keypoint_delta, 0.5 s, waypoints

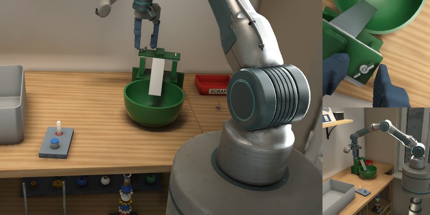R -28 529 1341, -1 100 0, -98 -1 -20, 40. Base. Camera 741, 5 50 86, 100 -9 0

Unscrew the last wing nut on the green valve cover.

R522500477502501485499501516 B500500500
